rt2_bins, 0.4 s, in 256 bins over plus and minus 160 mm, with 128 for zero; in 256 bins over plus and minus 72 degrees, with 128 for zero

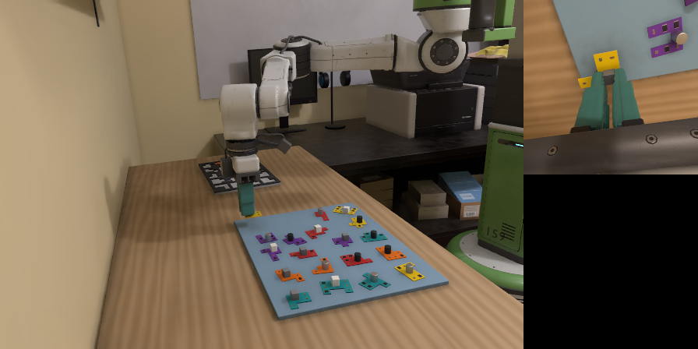R 900 20 53, 0 0 -100, 23 97 0, 11. Base. Camera 1226 793 404, -41 -86 -32, -89 45 -6

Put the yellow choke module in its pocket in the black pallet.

0 122 99 137 128 128 167 236 128 128 128
